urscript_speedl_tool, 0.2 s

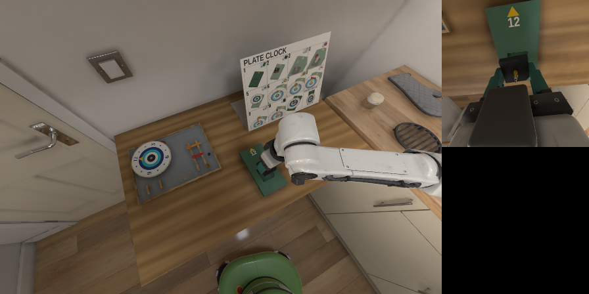R 170 507 173, -1 100 0, 88 0 48, 55. Base. Head -10 64. Camera 597, 0 90 44, 100 0 0

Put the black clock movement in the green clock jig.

speedl(in_tool([-0.045, 0.026, 0.076, -0.04, 0.01, 0.20]), a=5)
rq_move(133)
set_base([0.000, 0.000, 0.00])
set_head([0.00, 0.00])
